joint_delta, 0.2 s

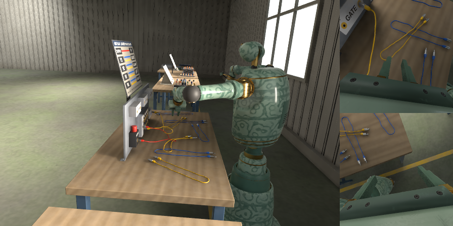R joints 9 99 5 138 112 -78 50, 387 -324 1068, 38 15 -91, 38 -93 0, 110. L joints 94 64 -99 116 95 -53 19, 502 213 977, 38 -43 -82, -75 -66 0, 28. Torso joints 332. Base. Camera -351 1580 1429, 53 -81 -27, -83 -56 4

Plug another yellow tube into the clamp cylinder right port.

R499501501500500500501500 L486538510504597496324500
